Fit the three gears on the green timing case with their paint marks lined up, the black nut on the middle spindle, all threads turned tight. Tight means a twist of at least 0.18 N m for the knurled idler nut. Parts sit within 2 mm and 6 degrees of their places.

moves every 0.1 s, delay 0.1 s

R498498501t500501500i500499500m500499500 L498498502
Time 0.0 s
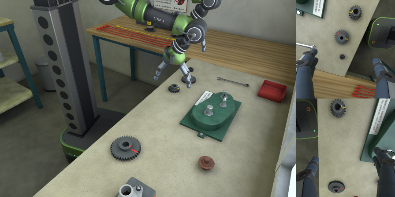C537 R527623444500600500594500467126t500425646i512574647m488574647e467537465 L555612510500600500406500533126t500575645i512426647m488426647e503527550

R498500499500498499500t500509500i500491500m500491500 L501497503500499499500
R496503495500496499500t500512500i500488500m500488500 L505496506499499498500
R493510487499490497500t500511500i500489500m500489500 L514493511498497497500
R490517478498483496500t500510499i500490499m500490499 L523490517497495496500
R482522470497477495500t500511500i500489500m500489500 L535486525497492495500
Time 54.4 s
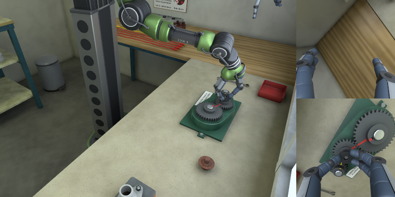C537 R583634431498600500400498499022t500480644i512518645m488519645e487559461 L669581566541591499411539476126t500575645i512426647m488426647e575521574

R498499500500493499500t500498500i500502500m500502500
R498499500500469499500t500497500i500503500m500503500
R498499500500452500500i500503500m500503500
R498499500500440500500
R499499501500433499500t500500499
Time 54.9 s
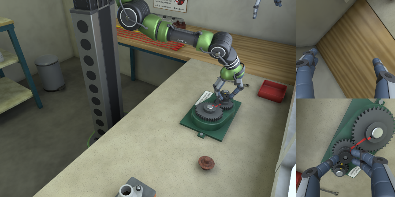C537 R583634431499600500400499496028t500476645i512521646m488521645e487559461 L669581566541591499411539476126t500575645i512426647m488426647e575521574

R500498500501428499500
R500498500501427499500
R500498500501427499500
R500498500501427500500
R499498500501427500500
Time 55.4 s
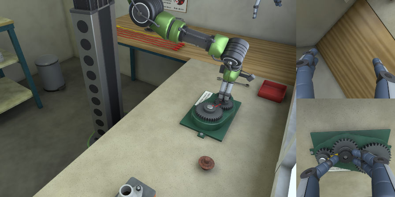C537 R583634431500600499449499414031t500475644i512523646m488523645e501552452 L669581566541591499411539476126t500575645i512426647m488426647e574521574

R498498500500427500500
R497498501498428498500
R497497502496428496500
R496497502495428496500
R496497501495427498500t500501500
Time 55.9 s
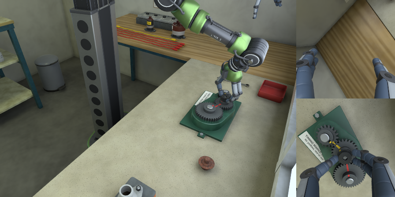C537 R583634431503600499551497414031t500475644i512523646m488523645e520537447 L669581566541591499411539476126t500575645i512426647m488426647e574521574

R497497501496427501500
R498498500496427504500
R499498500498428506500i500501500m500501500
R499498500499428507500t500499501i500502501
R498498500499428506500i500502500
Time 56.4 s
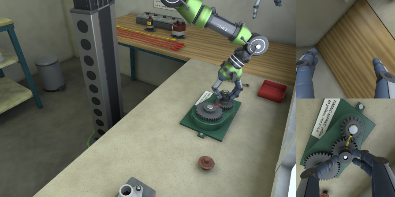C537 R583634431506600499599495515031t500475644i512523646m488523645e523536454 L669581566541591499411539476126t500575645i512426647m488426647e574521574

R497498500499427503500
R497499500499427501500
R497498500498435500500t500503501i500496501m500498501
R497498499498457500500i500497501
Rt500504501i500497501m500497501
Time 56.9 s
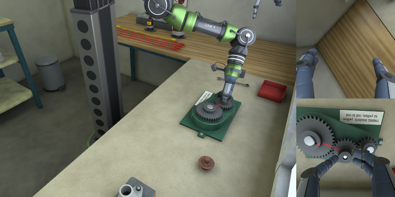C537 R583634431500600501536499593032t500475645i512524646m488524646e509549462 L669581566541591499411539476126t500575645i512426647m488426647e574521574

R499500499500493500500t500505500i500495500m500496501
R499500500500505500500m500496500
R499500500500528500500t500505498i500497499m500498499
R498500501500550499500t500512495i500492497m500493497
R498500500500565499500t500517493i500489496m500489496
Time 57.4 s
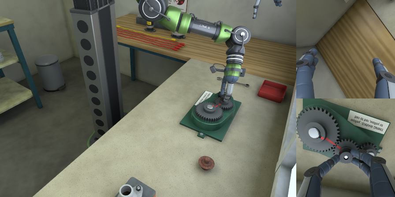C537 R583634431500600500528500596025t500478646i512520647m488520647e507551463 L669581566541591499411539476126t500575645i512426647m488426647e575521574

R498499500501571499500i500489496
R498498501501573496500t500519492i500487495m500487496
R498498501501574494500t500520492i500486495
R498498501502574494500m500487495
R498498501503574495500i500486495
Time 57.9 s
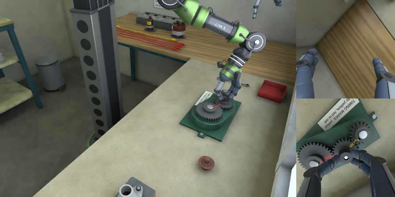C537 R583634431505600499596496529022t500480644i512519646m488519646e522538456 L669581566541591499411539476126t500575645i512426647m488426647e574521574

R499498500505574498500
R499498500506574500500m500486495
R500498500506574503500
R501498499505574505500
R500498499504574504500
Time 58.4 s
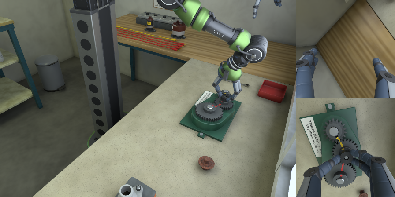C537 R583634431505600497571495429022t500480644i512519646m488519646e521537448 L669581566541591499411539476126t500575645i512426647m488426647e574521574

R500498499503574501500
R499498499502574499500
R499499499501574498500
R499499499501574499500
R499499499501574499500
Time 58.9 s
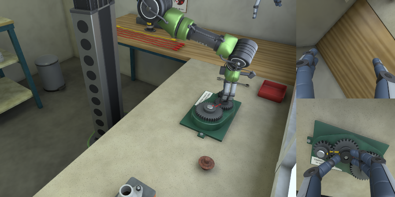C537 R583634431499600499471498404022t500480644i512519646m488519646e504550450 L669581566541591499411539476126t500575645i512426647m488426647e574521574

R498499499501574498500
R498499499500572498500
R498498499500567498500
R498498500500562498500
R498498500500547497500
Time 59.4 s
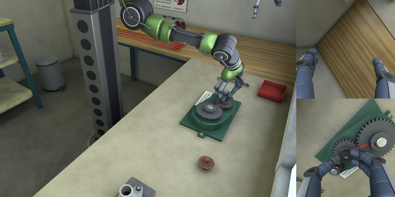C537 R583634431498600500403498478022t500480645i512518646m488519646e489558460 L669581566541591499411539476126t500575645i512426647m488426647e574521574

R499498500
R498498500500512498500
hold
hold
hold
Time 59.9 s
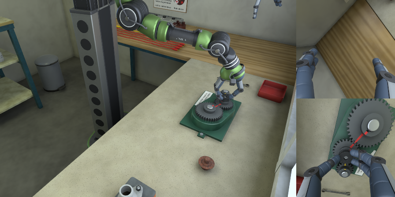C537 R583634431501600500402500519022t500480645i512518646m488519646e485560462 L669581566541591499411539476126t500575645i512426647m488426647e574521574

R498498500500499500500t500513495i500490497m500491497
R498498500500496500500t500504499i500497499m500497499
R498499500500481500500t500499500i500501500m500501500
R498499500500464500500t500498500i500502500m500502500
R498499500500448500500t500498500i500504500m500504500
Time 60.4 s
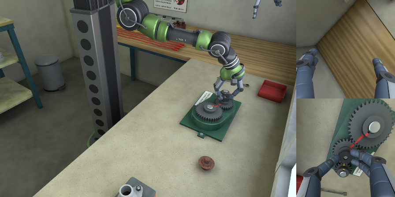C537 R583634431500600500400500508025t500477645i512519646m488519646e486560462 L669581566541591499411539476126t500575645i512426647m488426647e574521574

R499499500500438500500t500497500i500504500m500505500
R499499500500431499500
R500498500500428499500t500499499i500502500
R500498500501427499500
R500498500501427500500i500502500
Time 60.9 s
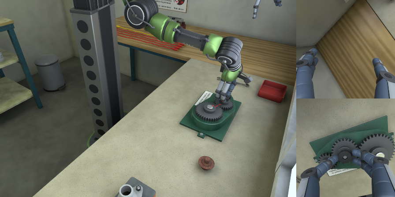C537 R583634431500600499435499424033t500474645i512524646m488524646e494556455 L669581566541591499411539476126t500575645i512426647m488426647e574521574

R500498500501428500500t500500501m500501500
R499498500501428500500t500499501
R498498501499428499500m500502501
R497497501497427497500i500501500
R496497502496427496500
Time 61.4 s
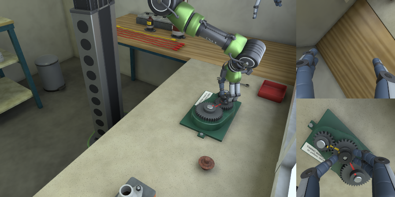C537 R583634431501600499525499403035t500473645i512525646m488525646e515541447 L669581566541591499411539476126t500575645i512426647m488426647e574521574

R496497502495427497500
R496498501495428499500
R497498501496428501500
R498498500497428504500
R499498500498427507500
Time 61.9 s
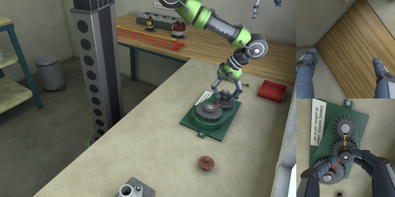C537 R583634431508600498599492486036t500473645i512526646m488527647e522536451 L669581566541591499411539476126t500575645i512426647m488426647e574521574

R499498500498427507500
R499498500498427505500
R497498500499428503500
R497498500499428501500
R496498499499439501500t500505500i500496500m500494500
